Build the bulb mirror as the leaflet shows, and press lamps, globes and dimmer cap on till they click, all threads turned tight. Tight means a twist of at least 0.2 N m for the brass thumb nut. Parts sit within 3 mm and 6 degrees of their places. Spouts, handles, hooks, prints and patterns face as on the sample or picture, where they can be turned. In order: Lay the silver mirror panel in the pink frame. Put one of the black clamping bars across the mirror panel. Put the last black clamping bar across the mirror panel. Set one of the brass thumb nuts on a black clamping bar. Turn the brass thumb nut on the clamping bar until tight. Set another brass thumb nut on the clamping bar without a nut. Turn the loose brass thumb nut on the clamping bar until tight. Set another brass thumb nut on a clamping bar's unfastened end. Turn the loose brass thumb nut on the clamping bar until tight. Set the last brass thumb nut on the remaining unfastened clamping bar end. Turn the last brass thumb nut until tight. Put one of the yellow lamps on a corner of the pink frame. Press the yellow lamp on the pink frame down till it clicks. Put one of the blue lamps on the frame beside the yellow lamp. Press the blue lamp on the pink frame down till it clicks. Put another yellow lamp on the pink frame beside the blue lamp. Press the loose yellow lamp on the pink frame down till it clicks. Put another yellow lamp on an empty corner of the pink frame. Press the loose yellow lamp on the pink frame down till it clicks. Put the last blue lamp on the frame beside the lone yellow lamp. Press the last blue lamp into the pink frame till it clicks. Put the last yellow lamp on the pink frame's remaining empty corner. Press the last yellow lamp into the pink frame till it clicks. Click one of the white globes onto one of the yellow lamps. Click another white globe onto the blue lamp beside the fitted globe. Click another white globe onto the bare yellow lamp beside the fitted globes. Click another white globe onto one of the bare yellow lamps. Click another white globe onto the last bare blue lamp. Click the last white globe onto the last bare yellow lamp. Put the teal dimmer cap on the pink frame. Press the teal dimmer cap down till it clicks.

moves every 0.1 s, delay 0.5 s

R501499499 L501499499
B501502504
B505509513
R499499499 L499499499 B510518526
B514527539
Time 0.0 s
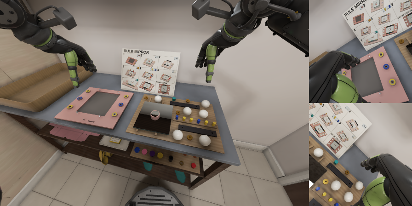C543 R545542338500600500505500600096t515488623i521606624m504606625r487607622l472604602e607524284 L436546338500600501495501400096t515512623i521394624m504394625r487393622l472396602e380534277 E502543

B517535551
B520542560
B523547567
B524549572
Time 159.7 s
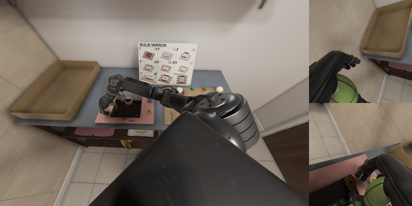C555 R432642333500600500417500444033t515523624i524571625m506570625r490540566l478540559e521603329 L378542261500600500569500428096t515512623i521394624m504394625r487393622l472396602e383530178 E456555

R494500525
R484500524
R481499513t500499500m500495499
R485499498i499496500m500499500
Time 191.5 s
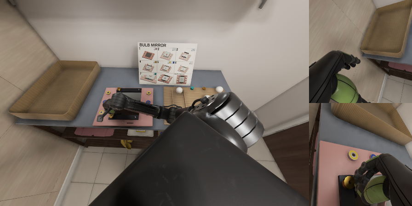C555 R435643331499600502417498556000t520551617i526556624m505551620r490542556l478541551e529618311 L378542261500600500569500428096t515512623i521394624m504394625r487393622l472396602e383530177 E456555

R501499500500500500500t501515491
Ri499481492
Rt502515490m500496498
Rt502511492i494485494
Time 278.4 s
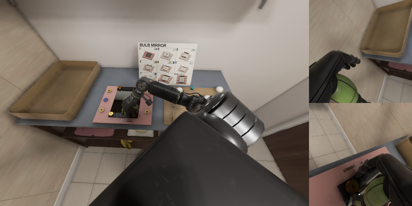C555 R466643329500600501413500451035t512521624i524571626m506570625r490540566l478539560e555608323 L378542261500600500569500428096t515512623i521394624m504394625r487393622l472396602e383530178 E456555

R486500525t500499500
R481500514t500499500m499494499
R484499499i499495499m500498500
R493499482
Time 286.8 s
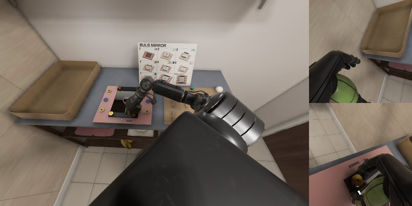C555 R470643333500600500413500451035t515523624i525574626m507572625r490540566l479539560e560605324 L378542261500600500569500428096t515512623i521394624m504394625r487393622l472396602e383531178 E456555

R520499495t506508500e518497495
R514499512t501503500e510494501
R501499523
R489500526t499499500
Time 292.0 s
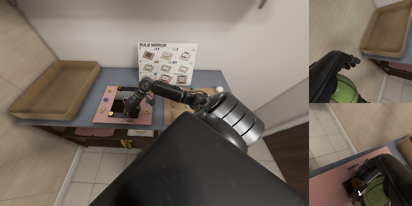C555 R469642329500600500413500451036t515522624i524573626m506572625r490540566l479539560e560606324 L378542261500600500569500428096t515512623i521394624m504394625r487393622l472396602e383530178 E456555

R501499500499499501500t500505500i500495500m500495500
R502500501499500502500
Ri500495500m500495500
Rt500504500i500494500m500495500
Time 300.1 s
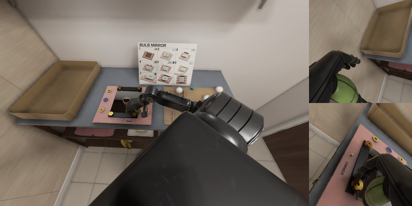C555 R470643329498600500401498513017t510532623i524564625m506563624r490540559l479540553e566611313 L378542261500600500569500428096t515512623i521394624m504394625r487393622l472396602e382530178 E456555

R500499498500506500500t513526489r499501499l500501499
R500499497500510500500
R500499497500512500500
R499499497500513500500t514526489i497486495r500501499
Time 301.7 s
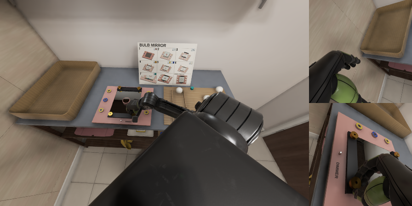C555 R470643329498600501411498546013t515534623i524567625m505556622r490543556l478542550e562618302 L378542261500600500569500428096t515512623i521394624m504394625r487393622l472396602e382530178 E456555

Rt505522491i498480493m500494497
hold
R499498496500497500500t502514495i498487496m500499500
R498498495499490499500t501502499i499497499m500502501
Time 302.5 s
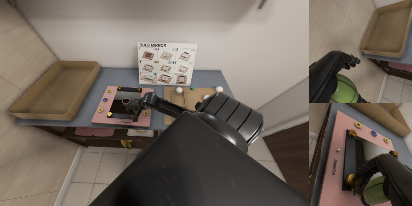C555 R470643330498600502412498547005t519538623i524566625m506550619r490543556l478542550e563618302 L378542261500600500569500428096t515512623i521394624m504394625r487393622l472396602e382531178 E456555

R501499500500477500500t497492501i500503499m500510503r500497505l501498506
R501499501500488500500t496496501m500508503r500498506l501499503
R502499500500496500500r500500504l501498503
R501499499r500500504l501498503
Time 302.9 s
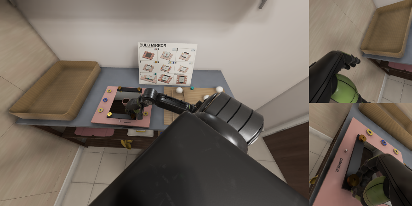C555 R469643329500600500402500521015t520534623i523571626m506555620r490543556l478542550e564614309 L378542261500600500569500428096t515512623i521394624m504394625r487393622l472396602e383530178 E456555

Rt499500500m500501501r500500502
Rt499490500i501509501m500511501r500500502
R501499500t500487500i501514500m500513500r500500502l500501501
Rt500489500i500510500
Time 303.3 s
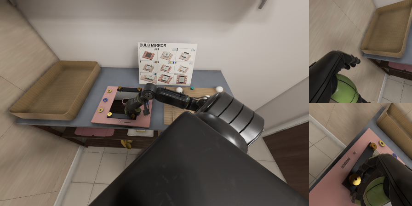C555 R469643329500600500400500495033t516524624i523576625m506568624r490540562l478540555e565608318 L378542261500600500569500428096t515512623i521394624m504394625r487393622l472396602e383530178 E456555

Ri500499500l500501501
hold
hold
R501499499
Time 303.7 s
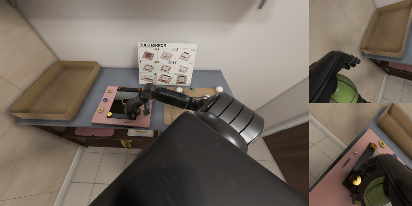C555 R469643329500600500400500494043t515520625i524580625m506574626r490540565l479538558e565608318 L378542261500600500569500428096t515512623i521394624m504394625r487393622l472396602e383531178 E456555

R500499498
R498499496
R497499494
R497499494
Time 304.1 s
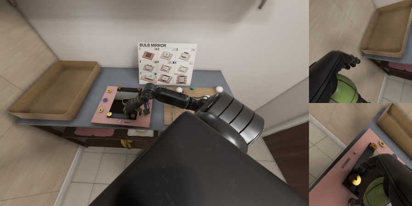C555 R469643329500600500400500494056t515512625i524583625m506582625r490540566l479539559e565608318 L378542261500600500569500428096t515512623i521394624m504394625r487393622l472396602e383531178 E456555

R497498495
R498498497
R500499498
hold
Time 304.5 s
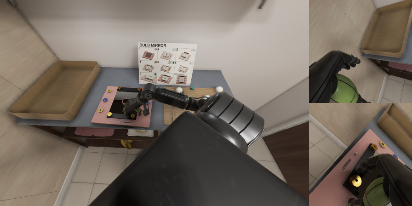C555 R469643328500600500400500494056t515512625i524583626m506582625r490540566l479539559e565609318 L378542261500600500569500428096t515512623i521394624m504394625r487393622l472396602e383530178 E456555

hold
Rt500506500i500492500m500492500
Ri500489500m500490500
Ri500495500m500495500
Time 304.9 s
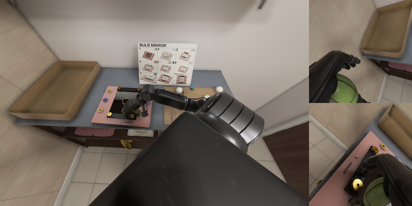C555 R467642326500600500400500494056t515512625i524583626m506582625r490540566l479539559e563610317 L378542261500600500569500428096t515512623i521394624m504394625r487393622l472396602e383530178 E456555

Rt500504500i500496500m500496500
Rt500504500
Rt500504500
Rt500505499i499496499m500498499r500500499
Rt500502500i500499500m501500500r500499500
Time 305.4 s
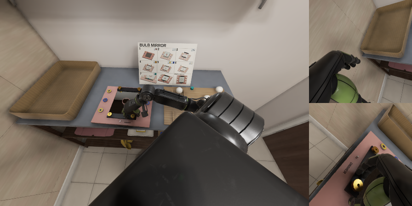C555 R467642326500600500400500494046t515516625i524576626m506576625r490540566l479539559e563610317 L378542261500600500569500428096t515512623i521394624m504394625r487393622l472396602e383530178 E456555

Rr500499500
Ri500501500m500501501r500500501
Rr500501500
hold
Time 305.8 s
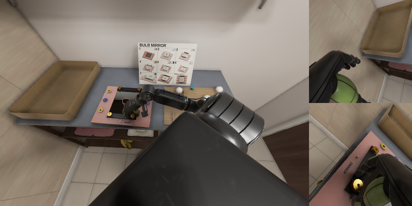C555 R467642326500600500400500494037t515520625i524573626m506572625r490540566l479539559e563610317 L378542261500600500569500428096t515512623i521394624m504394625r487393622l472396602e383530178 E456555

hold
R500499500500500501500t500505500i500496500m500495500
R500500500500500502500
R501500500t500505500i500496500m500495500
Rt500505500i500496500m500495500
R501499500500501500500t500505500i500496500m500495500
R501499500500503500500t499500500i500496500m500495500
R501499499500505500500i500501500m500494499
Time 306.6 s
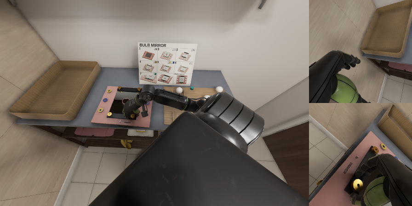C555 R467642326500600500400500494033t515523625i524571625m506571626r490540566l479539559e563610317 L378542261500600500569500428096t515512623i521394624m504394625r487393622l472396602e383531178 E456555

R501499499500508500500t501511497i499496499m500495498r500500499l500500499
R501499500500511500500t502523493i499491498m500491496r500500497l500500497
R501499499500512500500t503524492i499490497m499491495l501500497
R501499499500512501500t503521493i499492497r500500497
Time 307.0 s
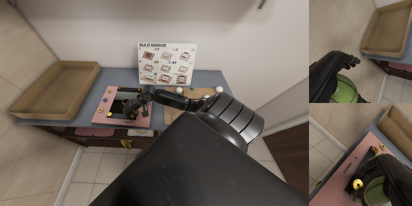C555 R467643326498600500400498495022t515528625i524566625m506565626r490540566l479539559e564610317 L378542261500600500569500428096t515512623i521394624m504394625r487393622l472396602e383530178 E456555

R500499499500511501500t505521493i498491497m499490495r500500497l501501498
R500499499500507500500t506523492i498489497m500489496l500500498
Rt507526491i498488496m500488495r500500497l500500498
Rt508528489i498486495m500487494r500500497l500500498
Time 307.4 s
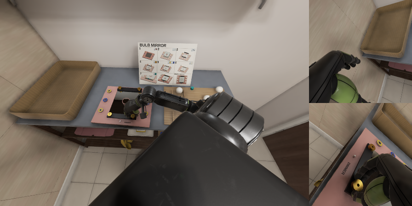C555 R467643326499600500400499507020t514529624i524564625m506563626r490540565l479539558e564611314 L378542261500600500569500428096t515512623i521394624m504394625r487393622l472396602e383531178 E456555

Rl500501498
R500499499500501500500i497487496r500501497l500501498
R500499498500506500500m500488495l500501498
R500499498500510500500
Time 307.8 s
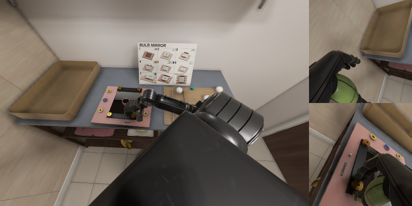C555 R467643326498600500402498522018t512530624i524564625m506562625r490540561l479540555e564614310 L378542261500600500569501428096t515512623i521394624m504394625r487393622l472396602e382530178 E456555

R500499498500512500500t510528489r499501499l500501499
R500499498500513500500
R500499498500514500500
R500499498500513500500t513528489m499487494r500502499
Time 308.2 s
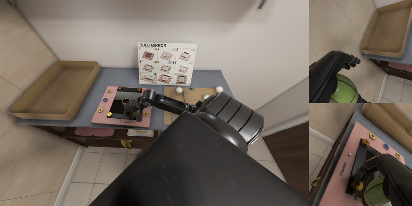C555 R467643326499600500403498524017t512530624i525563625m506562625r490541558l479541552e563614310 L378542261500600500569500428096t515512623i521394624m504394625r487393622l472396602e382530178 E456555

R500499498500508500500
hold
hold
R500499499500506500500
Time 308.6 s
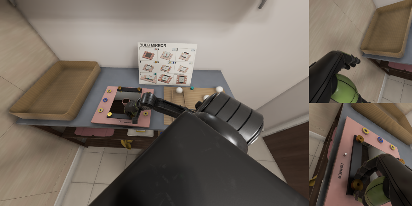C555 R467643326499600501409498541017t511531624i524563625m507562625r490542556l478542551e562617305 L378542261500600500569500428096t515512623i521394624m504394625r487393622l472396602e382530178 E456555

R500499499500511500500
R500499499500513501500
R500499499500512500500
R501499499500508500500
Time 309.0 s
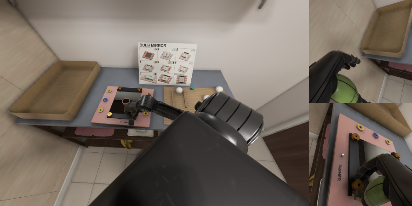C555 R467643326499600501413498549018t514530624i524563625m506563625r490543556l478542551e560619302 L378542261500600500569500428096t515512623i521394624m504394625r487393622l472396602e383531178 E456555

hold
hold
R501499499500501500500t511529488m499484493
R501499499500502500500
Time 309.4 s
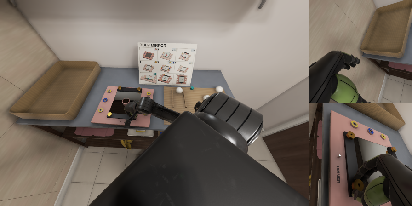C555 R467643326498600501421498561018t514530624i524562625m506563625r490543556l478542551e557622298 L378542261500600500569500428096t515512623i521394624m504394625r487393622l472396602e382531178 E456555

R501499499500506500500
R500499499500509500500
R500499499500507500500
Rt512529488
hold
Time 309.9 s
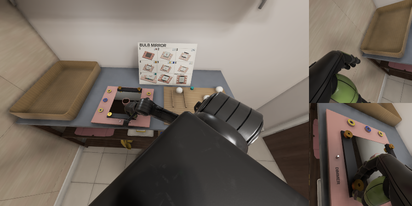C555 R467643326499600501424498565018t514530624i524562625m506564625r490543556l478542551e556623296 L378542261500600500569500428096t515512623i521394624m504394625r487393622l472396602e383531178 E456555

R501499500
R502499500500500500500t500518494i498491497m500487495
R504499500500496500500t493494503i500499500m500497499
R505499499500492500500t492480507i501506501m500505501
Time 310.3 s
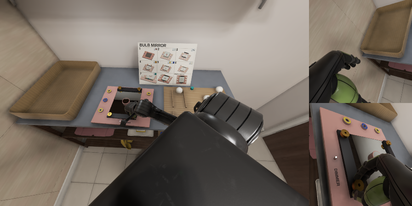C555 R467643326499600501429498571018t514530624i524562625m506564625r490543556l478542551e554624293 L378542261500600500569500428096t515512623i521394624m504394625r487393622l472396602e383530178 E456555

R504499499500494500500t493478506i501508501m500508501
Rt493478506i501509501m500509501
Rt490475505i500508501m500507500r500498503l501498502
Rt489482502r500499503l501497503
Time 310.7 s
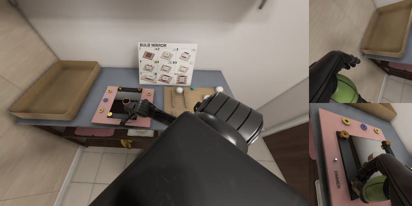C555 R467643326498600501430498571000t529551617i523557624m506560625r490543556l478542551e554624293 L378542261500600500569500428096t515512623i521394624m504394625r487393622l472396602e383530178 E456555

Rt491489500i500504500r500498506l500499504
Rt497500500i500502500r500499504l500499503
R501497499t500504500r500500502l500500502
R502494499t502505500r500500502l500500502
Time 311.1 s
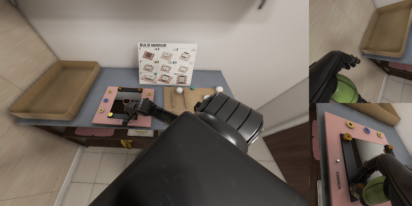C555 R467642326498600501425498566017t525534623i524564625m506567625r490543556l478542551e556623296 L378542261500600500569501428096t515512623i521394624m504394625r487393622l472396602e383530178 E456555

R502491500t501503500r500500502
R501490500l500500502
R498490500500499500500r500500502
R494491501500497500500r500500502l501500502
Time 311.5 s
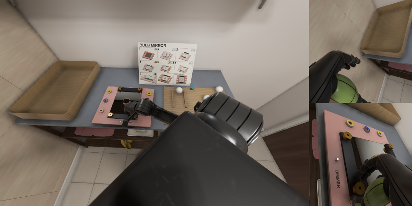C555 R467643326498600501425498566038t513518624i524570625m506571625r490541561l478540555e556623295 L378542261500600500569500428096t515512623i521394624m504394625r487393622l472396602e383531178 E456555

R485490502500494500500
R475488502500491499500r500499501
R465488502499488499500t500499500i500501500r500499501l500500501
R458491503499486500500
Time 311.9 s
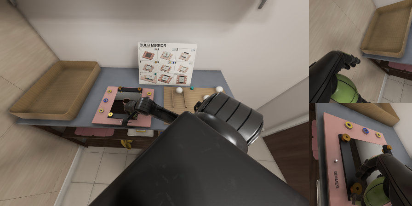C555 R467640326498600501425498566034t515523624i524571625m506571625r490541563l478539557e555623296 L378542261500600500569500428096t515512623i521394624m504394625r487393622l472396602e383531178 E456555

R457496504500486500500
R458501504500487500500
R462504503500488500500
R471506502500491500500
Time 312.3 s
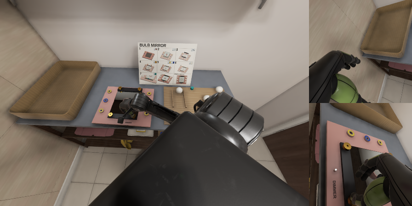C555 R460635327499600501419499559034t515523624i524571625m506571625r490541565l479539559e547622302 L378542261500600500569501428096t515512623i521394624m504394625r487393622l472396602e382531178 E456555

R481505501500495501500
R490503500500498501500
R497501501
R500500501
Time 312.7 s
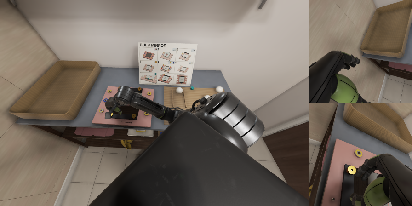C555 R442634328500600500409500541035t515522624i524572625m506571625r490540566l478539560e530619309 L378542261500600500569500428096t515512623i521394624m504394625r487393622l472396602e383530178 E456555

hold
hold
hold
hold
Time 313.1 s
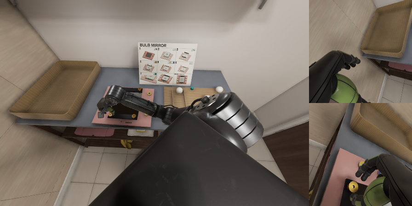C555 R432637329501600500405501532035t515522624i524572625m506571625r490540566l478539560e523617311 L378542261500600500569500428096t515512623i521394624m504394625r487393622l472396602e383530178 E456555

R502502500500503501500
R503506500500507501500
R503510499501510501500e504504493
R502511499501511502500e506502498
R502509500500507501500
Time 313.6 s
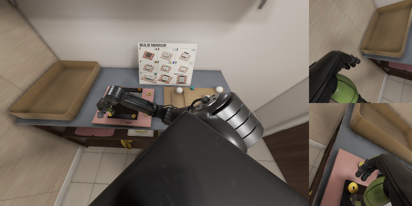C555 R431637329500600500405500532035t515522624i524572625m506571625r490540566l478539560e523617311 L378542261500600500569500428096t515512623i521394624m504394625r487393622l472396602e383530178 E456555

R502505501
R501502500
hold
hold
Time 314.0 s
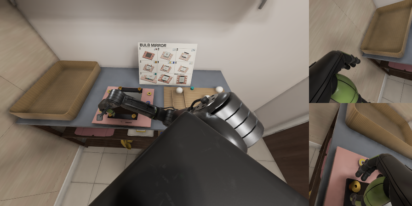C555 R432640329499600501410499543035t515522624i524572625m506571625r490540566l478539560e524619309 L378542261500600500569500428096t515512623i521394624m504394625r487393622l472396602e383531178 E456555

hold
Rt500506500i500496500m500495500
R501499500501500501500
Ri500495500m500495500
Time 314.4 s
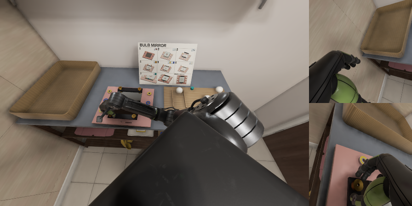C555 R432643329499600501411499547035t515522624i524572625m506571625r490540566l478539560e525619309 L378542261500600500569500428096t515512623i521394624m504394625r487393622l472396602e383530178 E456555

R502499500500501500500t500505500i500495500m500495500
Rt500505500i500495500m500495500
R501499500500502500500t500502500i500495500m500498500
R501499500500505500500t500505499i500498500m500497499
R501499499500508500500t501516495i499494498m500493497r500501498l500500498
R501499499500511500500t503526491i498489496m500488495r500500497l501500497e496500498
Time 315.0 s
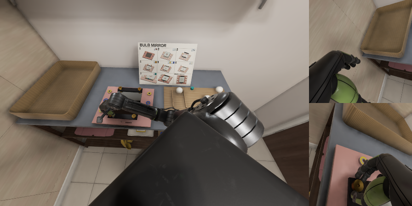C555 R432643329498600501411498546025t515527625i524568625m506567625r490540566l478539560e526619308 L378542261500600500569500428096t515512623i521394624m504394625r487393622l472396602e383530178 E456555

R501499500500513500500t503520493i498491497m500490496e497498504
R501499500500513500500r500500497l501501497e497496507
R501499500500511500500t505520493m499489495r500500497e496496507
R501499501500507500500t506523492i498490497m499487495l500500498
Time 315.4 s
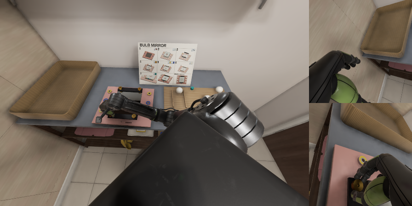C555 R432643329498600501414498550021t515528625i524564626m506564626r490540566l478539560e525620308 L378542261500600500569500428096t515512623i521394624m504394625r487393622l472396602e383530178 E456555

Rt507526490i498489496m499486494r500500497l500500498
Rt508527490l500500498
Ri498489496r500501497l500501498
R502498501500501500500t509527490l500501498
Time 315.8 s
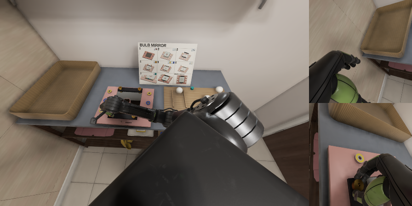C555 R432643329499600501424498565019t513531624i524563625m506564626r490540563l479540556e524619308 L378542261500600500569500428096t515512623i521394624m504394625r487393622l472396602e383530178 E456555

R502498500500506500500
R501499500500511501500r499501498l500501498e494499499
R501499500500508500500
R502498501t511527489i498489496m500485493
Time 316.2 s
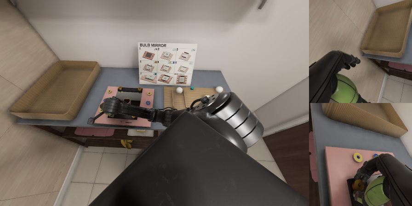C555 R432643329499600502428498569018t512531624i524563625m505564625r490540559l479540553e523619309 L378542261500600500569500428096t515512623i521394624m504394625r487393622l472396602e383530178 E456555

R502498501500501500500r500502499
hold
Rt509520493i498491497m500489495r500501500
R502498501500496500500t503507498i499497499m500496498r500499500
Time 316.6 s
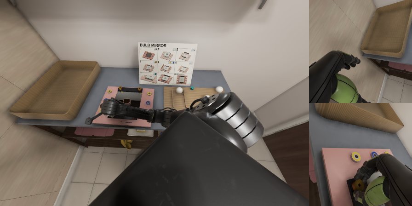C555 R432643329498600502435498576018t511531624i524562625m505564625r490541557l478542551e522619308 L378542261500600500569500428096t515512623i521394624m504394625r487393622l472396602e383530178 E456555

R502499501500492500500t500499500i500501500m500501500
Rt500497500i500503500m499503500
R501498500t500495500i500505500m499505500
Rt502492500i499508500m500507500r500498503l501498502
Rt503494500m501504500r500498506l501498505
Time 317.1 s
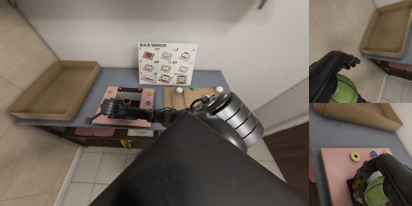C555 R432643329499600502435498576018t511531624i524563625m506565625r490543556l478542550e522618309 L378542261500600500569500428096t515512623i521394624m504394625r487393622l472396602e383530178 E456555

Rt503497500i499503500r500499505
R501496500r500500503l500499503
R502490500r500501504l500499504
R506484501
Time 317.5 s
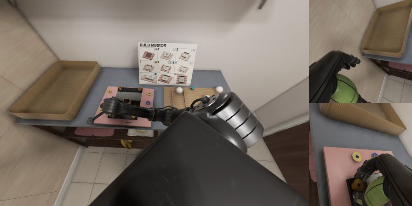C555 R432643329499600502430498571025t511527624i525566625m506568625r490542556l478542550e523618310 L378542261500600500569500428096t515512623i521394624m504394625r487393622l472396602e383530178 E456555

R514479504l500500503
R525480509500501500500t501504501i500496501m500495500r500499502l500500502
R538486514
R547493516500501500500i500496500
